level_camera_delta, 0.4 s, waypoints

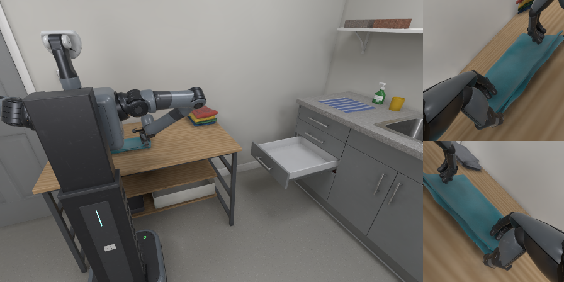R -442 696 1247, 1 100 2, -51 -1 86, 42, tips 17 17 124, 26 76 124, 6 76 125, -15 76 121. L -664 696 1179, 1 100 2, 2 2 -100, 42, tips 17 -18 123, 26 -76 125, 6 -77 124, -15 -76 121. Base. Camera 1515, -1 48 88, 100 1 0

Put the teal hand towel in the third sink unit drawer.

R501499498498500499500t500500500i500501500m500500500r500500500 L500499498498500500501t500500500i500500500m500500500r500501500 B500500500
